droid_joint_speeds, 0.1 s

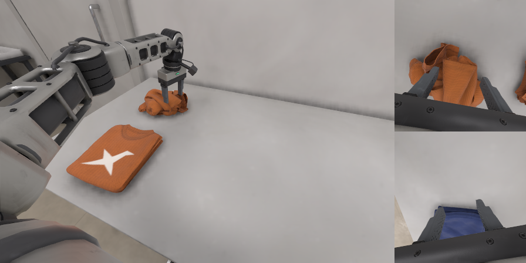R joints 124 59 -104 83 -75 107 -73, 451 -372 1042, 0 0 -100, 99 14 0, 59. L joints 94 30 -94 42 -92 91 -93, 607 338 889, 2 10 -99, -97 25 0, 78. Torso joints 317. Base. Head 22 42. Camera 118 31 1196, 69 28 -67, 37 -93 0

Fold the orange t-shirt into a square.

[0.00, 0.00, 0.00, 0.00, 0.00, 0.00, 0.00, 0.46, -0.03, 0.01, 0.00, 0.02, 0.00, -0.03, 0.01, 0.29, 0.000, 0.000, 0.000, 0.00, 0.00, 0.00]
